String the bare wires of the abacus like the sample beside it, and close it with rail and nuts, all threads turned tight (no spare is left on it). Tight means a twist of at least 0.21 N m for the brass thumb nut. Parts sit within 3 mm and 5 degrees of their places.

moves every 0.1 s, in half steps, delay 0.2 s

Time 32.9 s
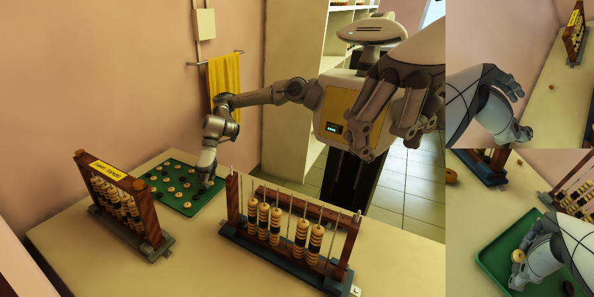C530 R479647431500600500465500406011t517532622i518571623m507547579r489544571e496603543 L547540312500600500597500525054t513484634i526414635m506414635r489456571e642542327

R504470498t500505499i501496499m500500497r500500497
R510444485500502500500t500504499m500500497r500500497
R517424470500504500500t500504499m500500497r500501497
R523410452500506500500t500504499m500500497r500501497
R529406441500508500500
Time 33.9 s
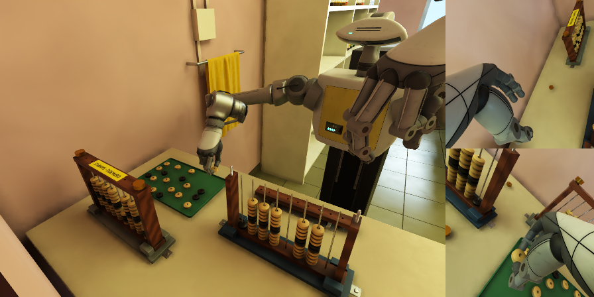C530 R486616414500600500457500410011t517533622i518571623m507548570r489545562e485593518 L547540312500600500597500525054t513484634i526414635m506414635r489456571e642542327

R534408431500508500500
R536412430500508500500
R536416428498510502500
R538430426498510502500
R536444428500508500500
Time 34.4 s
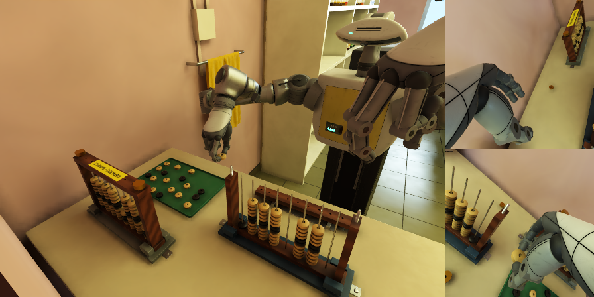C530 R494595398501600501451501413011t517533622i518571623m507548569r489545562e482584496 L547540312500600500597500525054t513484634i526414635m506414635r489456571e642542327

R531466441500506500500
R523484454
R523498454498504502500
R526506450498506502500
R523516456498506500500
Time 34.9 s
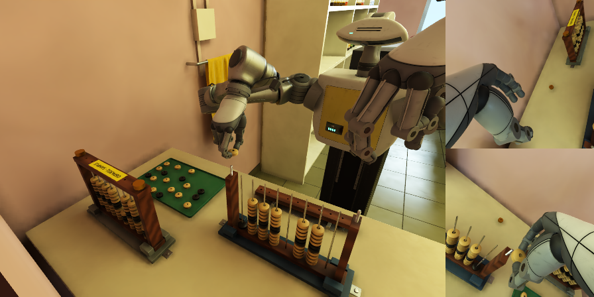C530 R502583380500600501445501416011t517533622i518571623m507548569r489545562e486575472 L548540312500600500597500525054t513484634i526414635m506414635r489456571e642542327

R517522470498504500500
R509516487
R502506498
hold
hold
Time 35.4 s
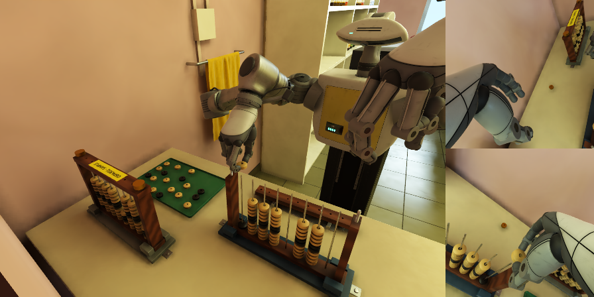C530 R506587371500600500442500419011t517533622i518571623m507548569r489545562e488577465 L548540312500600500597500525054t513484634i526414635m506414635r489456571e642542327

R502498502
hold
hold
R502498504
hold
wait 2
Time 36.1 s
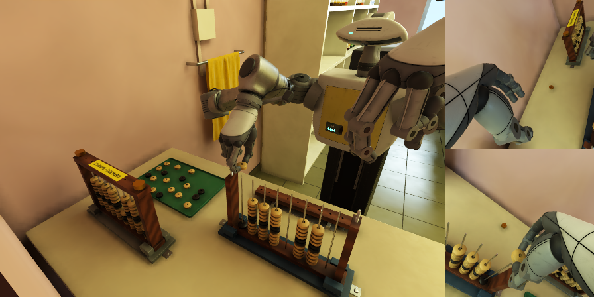C530 R506587371500600500442500418011t517533622i518571623m507548569r489545562e488577465 L548540312500600500597500525054t513484634i526414635m506414635r489456571e642542327

R500514504
R497530506
R497536506
R500532504
R502528504
R502522502
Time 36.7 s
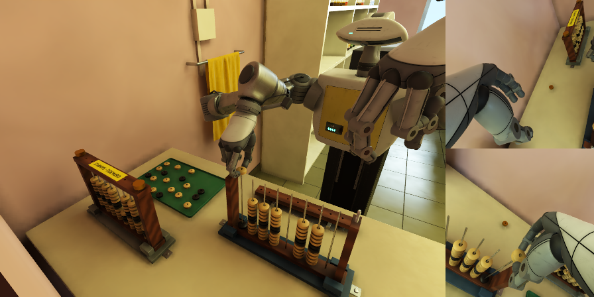C530 R506592372500600500442500418011t517533622i518571623m507548569r489545562e488580467 L548540312500600500597500525054t513484634i526414635m506414635r489456571e642542327

R502512502
hold
hold
hold
R500500502t500502500i500498500
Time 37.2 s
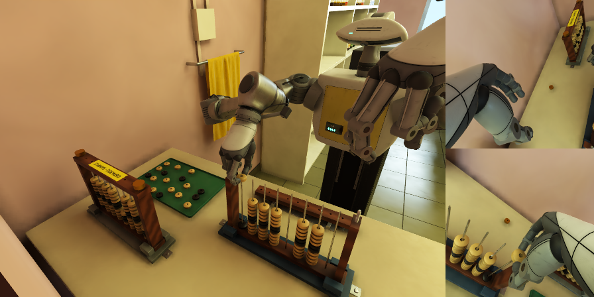C530 R506597372500600500442500418011t517533622i518571623m507548569r489545562e487583468 L548540312500600500597500525054t513484634i526414635m506414635r489456571e642542327

Rt500501500i500499500
R502502502t500499500i500501500
R502500502
Rt500499500i500501500
R500494502t500499500i500501500
R500476504t499495500i499505500m500500501
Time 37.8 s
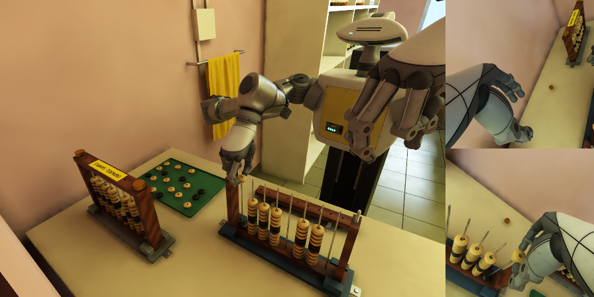C530 R506597372500600500442500418013t517531622i518572623m507548569r489545562e487584468 L548540312500600500597500525054t513484634i526414635m506414635r489456571e642542327

R497456506t499493500i499505500m500499505r500499504
R486452515502502500500m500499508r500499506
R475462523i500501500m500499507r500499506e492470515
R467482529500502500500m500500505r500499505
R464502530m500500503
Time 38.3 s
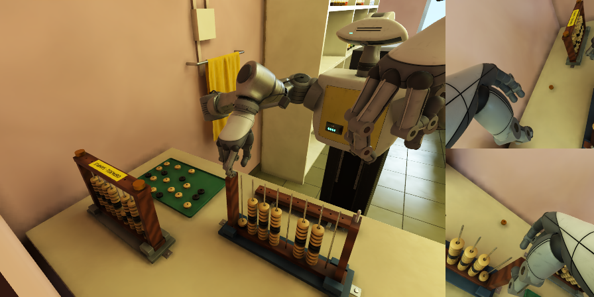C530 R504590373500600500441500419022t515525622i517577624m507547576r489544567e487580467 L548540312500600500597500525054t513484634i526414635m506414635r489456571e642542327

R453524539
R440542548500502500500m500500501r500500501
R432554555500504500500
R429560557500504500500
R429566559500504500500
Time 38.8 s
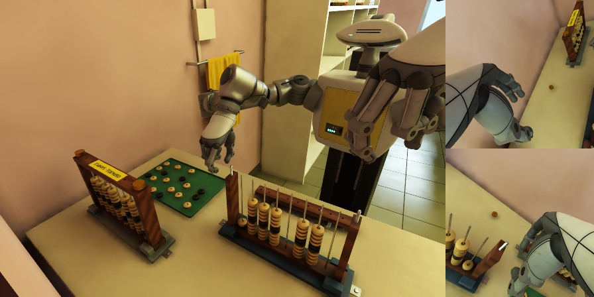C530 R492595383500600500440500420022t515524622i517577624m507547580r489543571e484581479 L548540312500600500597500525054t513484634i526414635m506414635r489456571e642542327

R429568559
R431568557500504500500
R430568555
R430568555500504500500
R429568557500504502500e511522566
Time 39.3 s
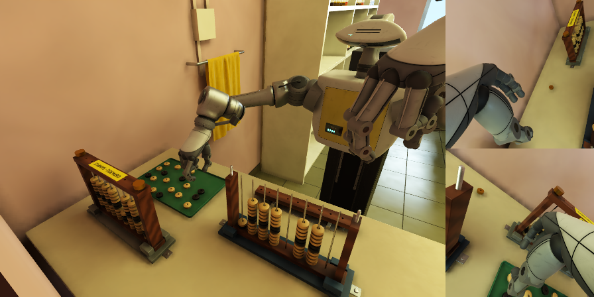C530 R473612397501600500438500422022t515524622i517577624m507547580r489543571e483591500 L547540312500600500597500525054t513484634i526414635m506414635r489456571e642542327

R431568557500504502500
R434568555
R442572548500504500500
R454570537
R474560521
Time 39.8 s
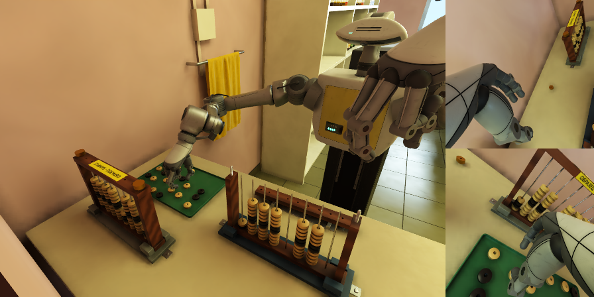C530 R455630411500600500436500423022t515524622i517577624m507547580r489543571e486596516 L547540312500600500597500525054t513484634i526414635m506414635r489456571e642542327

R491544509
R502522502
hold
hold
hold
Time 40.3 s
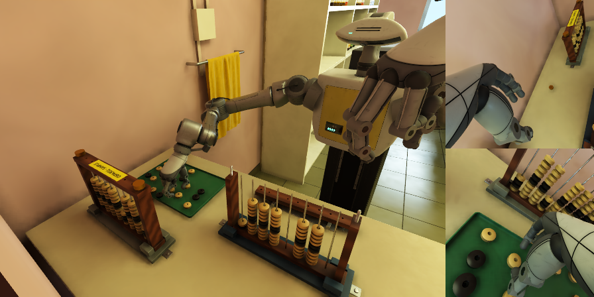C530 R450642415501600500435500424022t515524622i517577624m507547580r489543571e488602521 L547540312500600500597500525054t513484634i526414635m506414635r489456571e642542327

hold
hold
R502498498
hold
R502496498
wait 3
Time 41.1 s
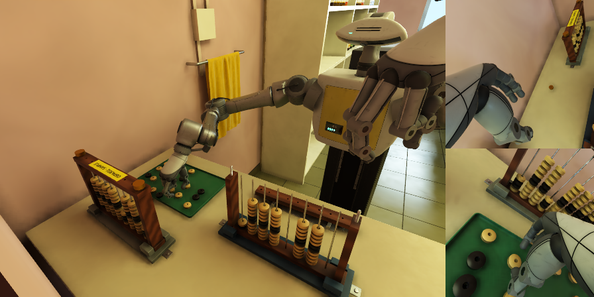C530 R450642415500600500435500424022t515524622i517577624m507547580r489543571e488602520 L547540312500600500597500525054t513484634i526414635m506414635r489456571e642542327

R502518502t501503500i500497500
R502536504t501505500i500495500
R502532504i500495500
Rt501505500i501495500
Rt501505500
Rt501505500i501496501
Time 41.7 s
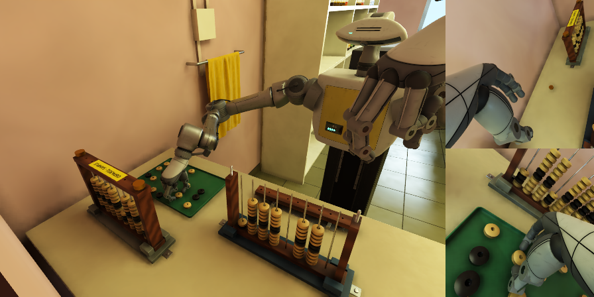C530 R450647415500600500435500424016t516528622i518573623m507547580r489543571e488605521 L547540312500600500597500525054t513484634i526414635m506414635r489456571e642542327

Rt500501500i500499500
Rt500503499i500497499m500500499r500500499
Rt500504498i500496498m500500496r500500497
R502500500t500505499i500495499
R502488500t500504499m500500497r500500497
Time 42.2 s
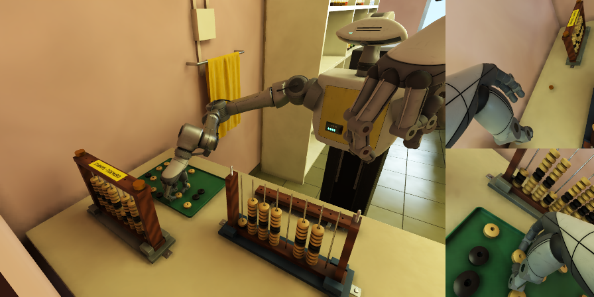C530 R450647415500600500435500424012t516531622i518571623m507547580r489543571e489605521 L547540312500600500597500525054t513484634i526414635m506414635r489456571e642542327

R504472500t500504499m500500497r500500497
R515448494m500500497r500500497
R528432483
R542420468500498500500t500505499m500500497r500501497
R553416460500496500500e484466458
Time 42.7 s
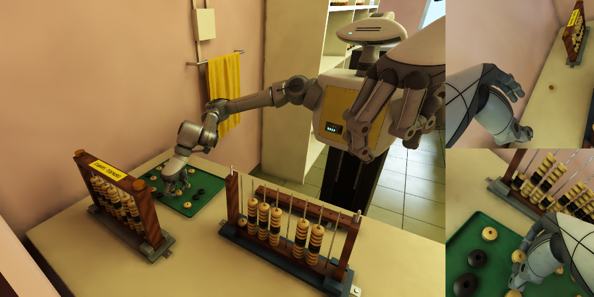C530 R450642415500600500435500424011t517532622i518570623m507547574r489544566e488603520 L547540312501600500597500525054t513484634i526414635m506414635r489456571e642542327

R559414454
R561414456500498500500t500504499i501495498m500501498r500501498
R561416456500498500500
R559416456500496500500
R559416454
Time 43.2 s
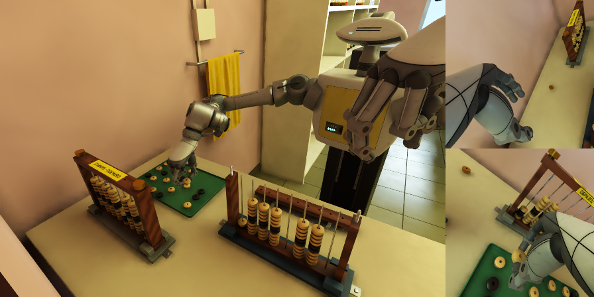C530 R465619404500600500436500423011t517532622i518570623m507548570r489545562e484593508 L547540312500600500597500525054t513484634i526414635m506414635r489456571e642542327

R559416454500496500500
R563416455
R563420455500496500500
R566424451
R568428449
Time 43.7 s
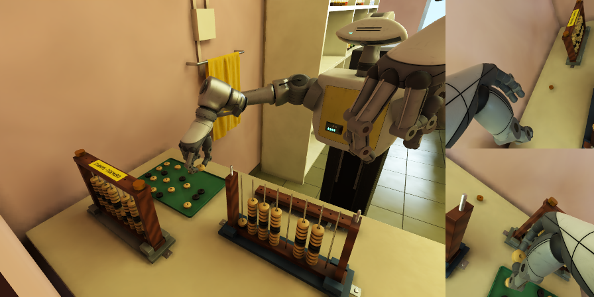C530 R478600393500600500438500421011t517532622i518570623m507548570r489545562e482585495 L547540312500600500597500525054t513484634i526414635m506414635r489456571e642542327

R568440451500498500500
R561454456500496500500
R548474465
R539488474
R539500472e512494463
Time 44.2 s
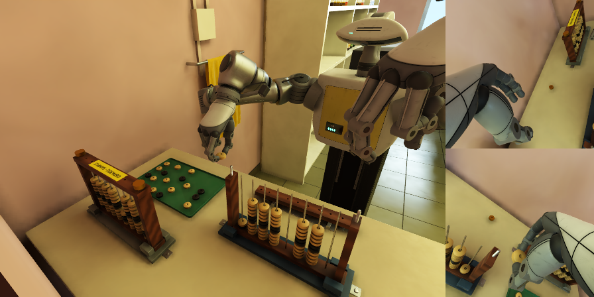C530 R495584380500600500440500420011t517532622i518570623m507548570r489545562e485576476 L548540312500600500597500525054t513484634i526414635m506414635r489456571e642542327

R544506469500498500500
R539516472
R526522483
R513516493
hold
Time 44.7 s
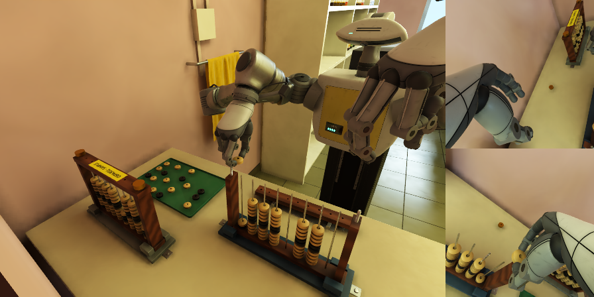C530 R505585372500600500441500419011t517532622i518570623m507548570r489545562e488574466 L548540312500600500597500525054t513484634i526414635m506414635r489456571e642542327

hold
hold
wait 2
R500500504
R499500506
hold
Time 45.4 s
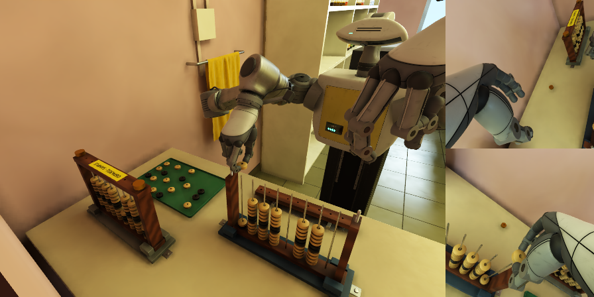C530 R506587371500600500441500419011t517532622i518570623m507548570r489545562e488576465 L548540312500600500597500525054t513484634i526414635m506414635r489456571e642542327

hold
hold
R500514502
R500530502
R500536502
R500530502
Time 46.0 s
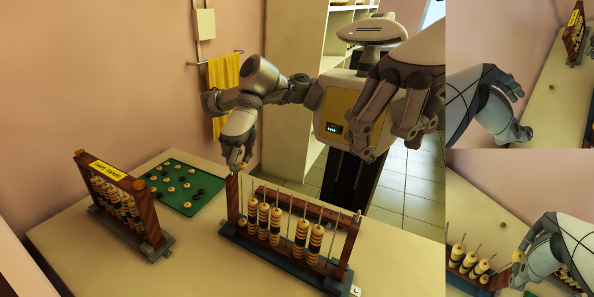C530 R506589371500600500441500419011t517532622i518570623m507548570r489545562e488578466 L548540312500600500597500525054t513484634i526414635m506414635r489456571e642542327

R502526502
R502522502
R502514504
hold
hold
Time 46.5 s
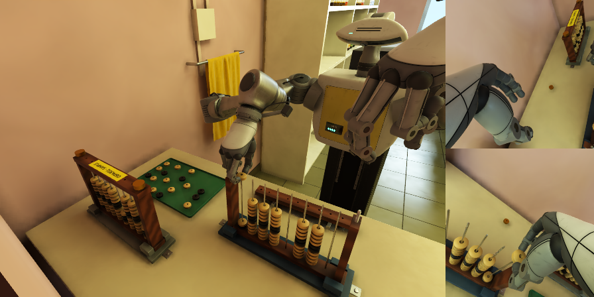C530 R506596371500600500441500419011t517532622i518570623m507548570r489545562e488582467 L548540312500600500597500525054t513484634i526414635m506414635r489456571e642542327

hold
Rt500502500i500498500
R500500500t500501500i500499500
Rt500499500i500501500
R502502502
Rt500499500i500501500
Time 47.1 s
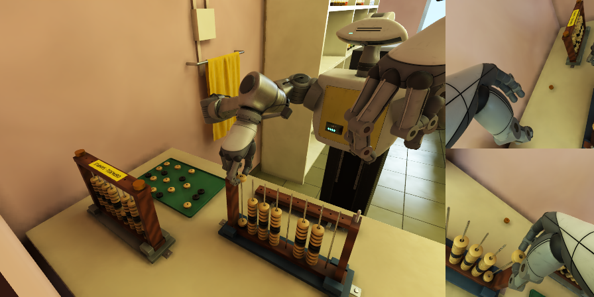C530 R506597371500600500441500419012t516531622i518571624m507548570r489545562e488582467 L548540312500600500597500525054t513484634i526414635m506414635r489456571e642542327

R502496502t500499500i500501500
R500476502500498500500t499495500i499505500m500500501
R495460506500496500500t499494500i499505500m500499505r500499505
R471466523500486500500m500500506r500499506
R443488540500476500500m500500506r500499506
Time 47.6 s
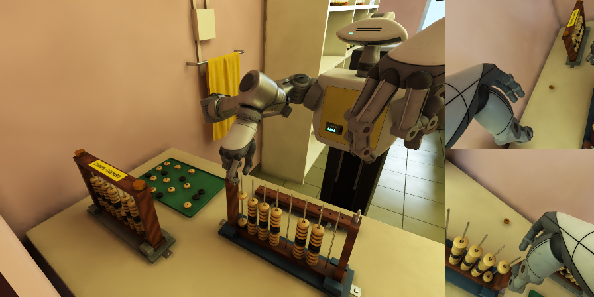C530 R506595371500600500442500418018t516528622i517575623m507548570r489545562e488582467 L547540312500600500597500525054t513484634i526414635m506414635r489456571e642542327

R422518552500468500500m500500506r500499505
R417538555498464500500
R420552554498462498500
R426560550500462498500r500500501
R430568547500462500500
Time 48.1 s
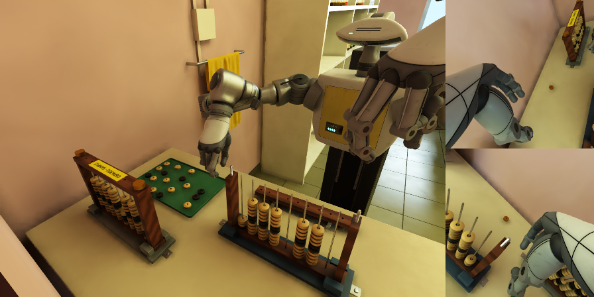C530 R490597382500600500464500407022t515524622i517577623m507547579r489543570e484583482 L547540312500600500597500525054t513484634i526414635m506414635r489456571e642542327

R435574545500462502500
R437580543500462500500
R441584540500464500500
R444584538500464500500
R448584537500464500500
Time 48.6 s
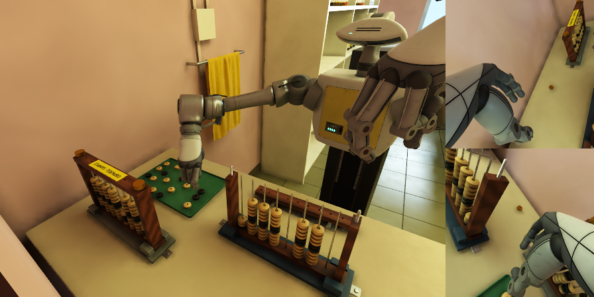C530 R472616393500600500497500400022t515524622i517577623m507547580r489543571e483592500 L547540312500600500597500525054t513484634i526414635m506414635r489456571e642542327

R454582531500468502500
R465580524500476502500
R480564514500486502500
R495546506e504516496
R502522500
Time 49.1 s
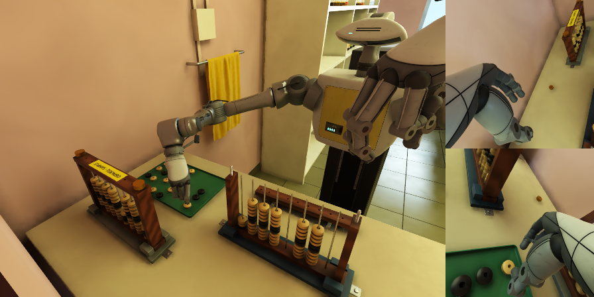C530 R460639401500600500524500403022t515524622i517577623m507547580r489543571e485601504 L547540312500600500597500525054t513484634i526414635m506414635r489456571e642542327

R504506500
hold
hold
hold
hold
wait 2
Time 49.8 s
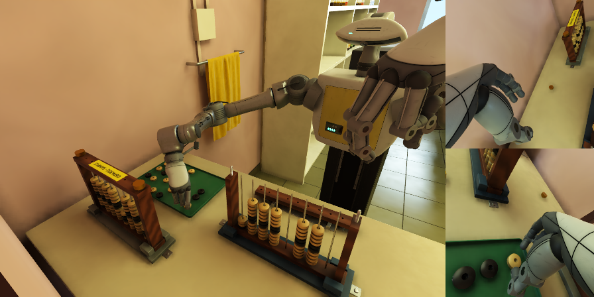C530 R460642401500600500525500403022t515524622i517577623m507547580r489543571e486602504 L547540312500600500597500525054t513484634i526414635m506414635r489456571e642542327

R502496500
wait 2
R504498500
R504508500t501504500i501497500
R502528502t501505500i501495500
R502534504t501505500
Rt501505500i500495500
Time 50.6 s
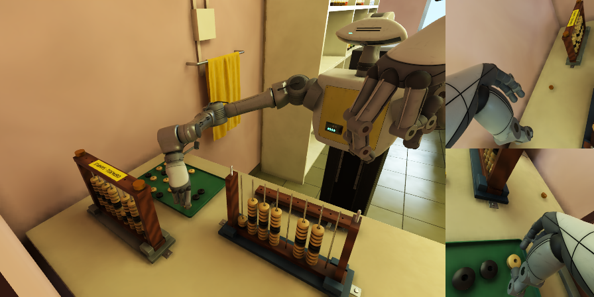C530 R460643401500600500525500403021t515525622i517576623m507547580r489543571e486602504 L547540312500600500597500525054t513484634i526414635m506414635r489456571e642542327

R502502502t501505500i500496501
Rt501505500i500496501
Rt500501500i500499500
Rt500503498i500497498m500500498r500500498
Rt500504498i501496498m500500496r500500497
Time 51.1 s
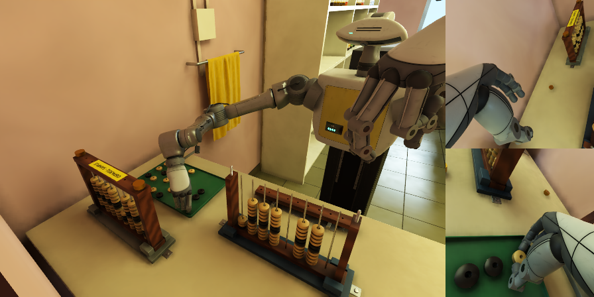C530 R460647401500600500525500403012t517532623i518571624m507547580r489543571e486604505 L548540312500600500597500525054t513484634i526414635m506414635r489456571e642542327

Rt500505499i501495499r500500497
R502494502t500505499m500500497r500500497
R502480502t500505499m500500497r500500497
R506458499500504500500t500504499m500500497r500500497
R515434492500508500500t500504499m500500497r500501497
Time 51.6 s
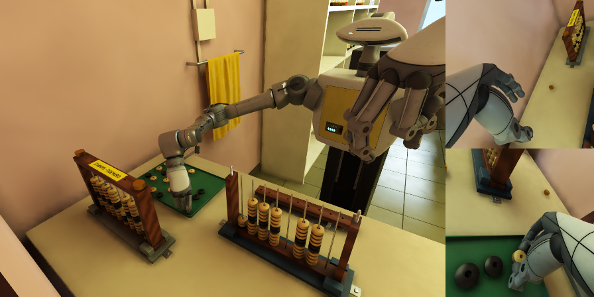C530 R460647401500600500525500403011t517532622i518570623m507547576r489543567e486604505 L547540312500600500597500525054t513484634i526414635m506414635r489456571e642542327

R528418483500516500500t500504499m500500497
R541406476500524500500
R547400471500530500500t500504499m500501498r500501498
R549400471500530500500
R549402471500530500500
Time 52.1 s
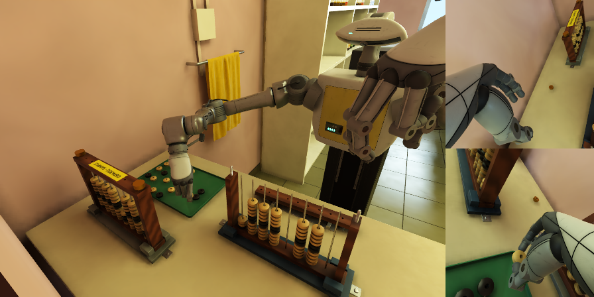C530 R466628397500600500511500401011t517532622i518570623m507548571r489544563e484596504 L547540312500600500597500525054t513484634i526414635m506414635r489456571e642542327

R549402471500530500500
R552402467500530500500
R554404468500532500500
R556408466500532500500
R560412462500532500500
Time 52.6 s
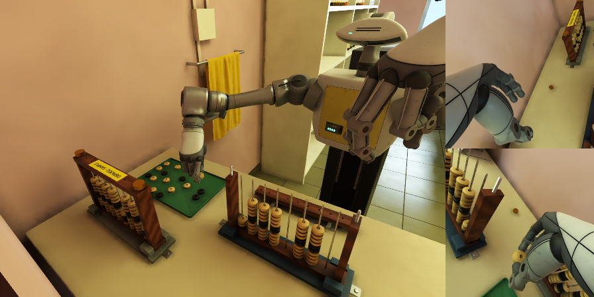C530 R477606390500600500487500401011t517532622i518570623m507549570r489545562e483588497 L547540312500600500597500525054t513484634i526414635m506414635r489456571e642542327

R565422461500530500500
R565440461500528500500
R556460466500524500500
R543480475500518500500
R541496478500514500500
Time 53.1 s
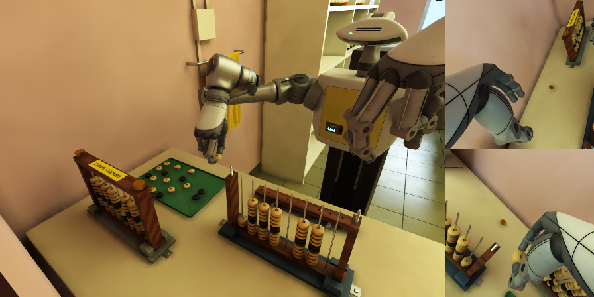C530 R493584379500600500458500409011t517532622i518570623m507549570r489545562e484574477 L548540312500600500597500525054t513484634i526414635m506414635r489456571e642542327

R547504473498516500500
R547512473500518500500e513498455
R537518478500516500500
R521520488500512500500
hold
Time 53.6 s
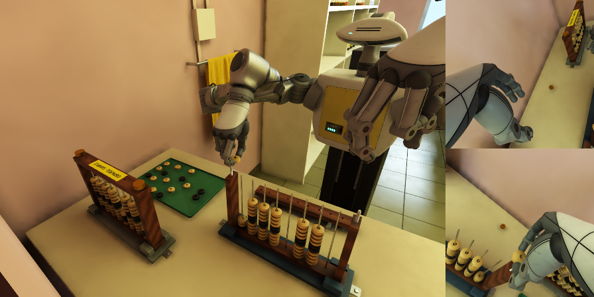C530 R504584373500600500446500416011t517532622i518570623m507549570r489545562e487573469 L547540312500600500597500525054t513484634i526414635m506414635r489456571e642542327

hold
R502498504
hold
R502506502
R502522502
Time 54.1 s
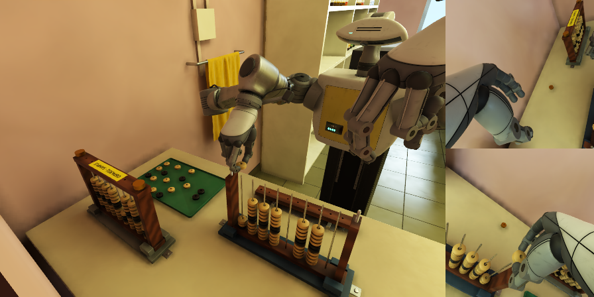C530 R506587371500600500442500419011t517532622i518570623m507549570r489545562e488574466 L547540312500600500597500525054t513484634i526414635m506414635r489456571e642542327

R502534504
R502534504
R500528502
R502526502
R502518502
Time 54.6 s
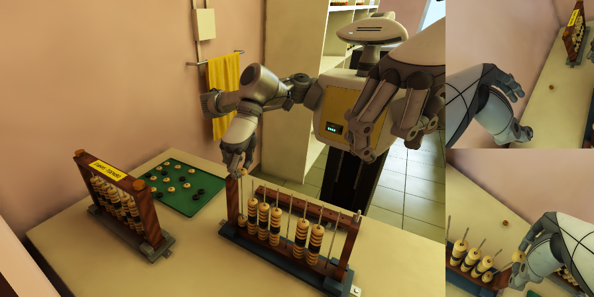C530 R506593371500600500442500419011t517532622i518570623m507549570r489545562e487578467 L548540312500600500597500525054t513484634i526414635m506414635r489456571e642542327

hold
hold
hold
hold
hold
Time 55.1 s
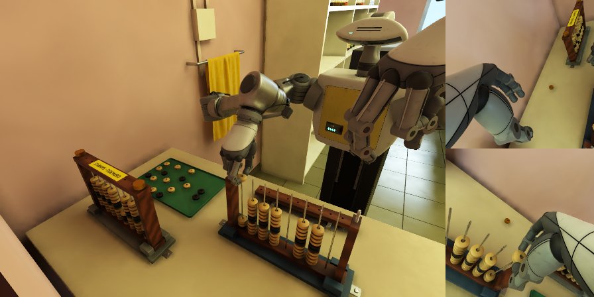C530 R506597371500600500442500419011t517532622i518570623m507549570r489545562e487580468 L548540312500600500597500525054t513484634i526414635m506414635r489456571e642542327

R500498504
hold
hold
hold
R502500504t500502500i500497499
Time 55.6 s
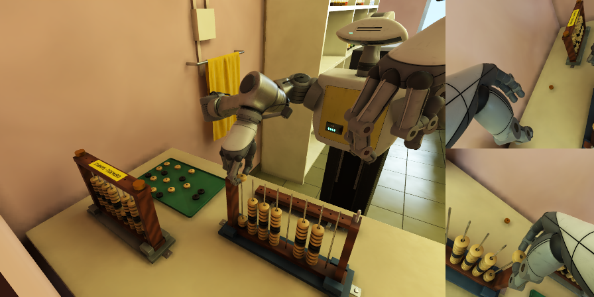C530 R506597371500600500442500419011t517532622i518570623m507549570r489545562e487580468 L548540312500600500597500525054t513484634i526414635m506414635r489456571e642541327

Rt500501500i500499500
R502502502t500499500i500501500
hold
Rt500498500i500501500
R500496504t500498500i500501500
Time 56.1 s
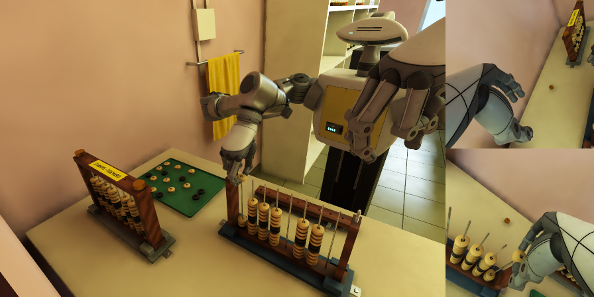C530 R506597372500600500442500419012t517532622i518571624m507549570r489545562e487581468 L548540312500600500597500525054t513484634i526414635m506414635r489456571e642541327

R500476504t499495500i499505500m500500501
R495454508500502500500t499494500i499505500m500499505r500499504
R477440526500512500500m500499507r500499506
R457450548500522500500m500499507r500498507
R441492562500530500500m500500505r500499505
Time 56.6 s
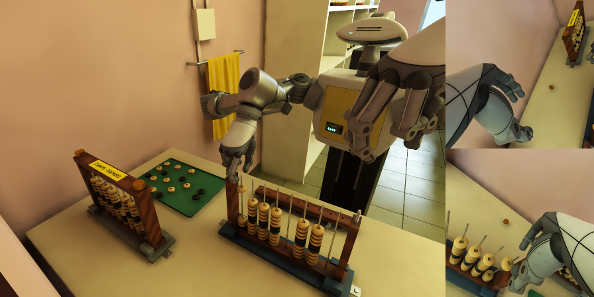C530 R506593372500600500441500419019t516527622i517576624m507548571r489545563e487578468 L547540312500600500597500525054t513484634i526414635m506414635r489456571e642541327

R436540567500534500500m500500503r500500503
R436570565500536500500m500500502r500500502e487538563
R439580562500534500500e489538565
R443584560502534502500e494542558
R445586558502534502500
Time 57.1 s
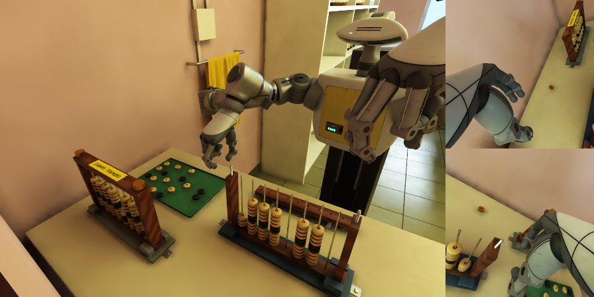C530 R492595386501600500423500437022t515524622i517577624m507547580r489544570e484579480 L547540312500600500597500525054t513484634i526414635m506414635r489456571e643541327

R446584554500534500500
R448588555500532500500
R447586557502532500500
R450586555502532500500
R455586547500528502500e508540535
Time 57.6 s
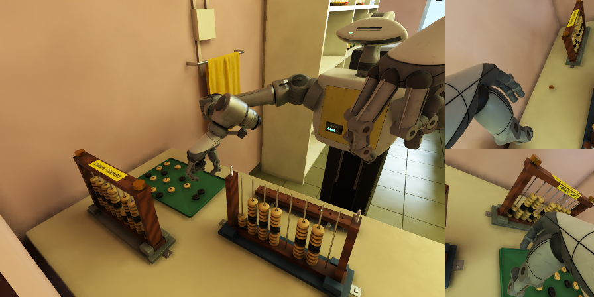C530 R477617400500600499407500462022t515524622i517577624m507547580r489543571e483591495 L547540312500600500597500525054t513484634i526414635m506414635r489456571e642542327

R464584538500522502500e509538531
R479568524500514502500e508532517
R493550509e506524503
R502526500
hold
